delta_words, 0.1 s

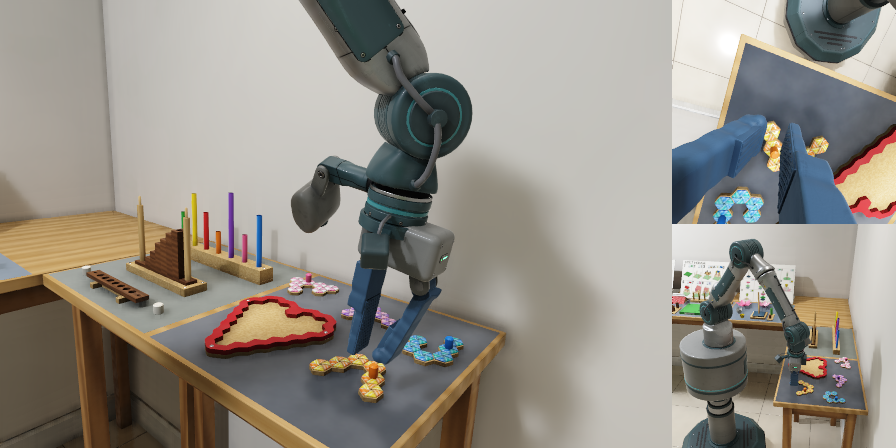R 42 226 435, -15 99 8, -80 -17 57, 18. Camera 307, 1 21 98, 100 -5 0

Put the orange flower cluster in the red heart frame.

R right 10 down 23 away 37 tipaway 2 cw 3 tipleft 2
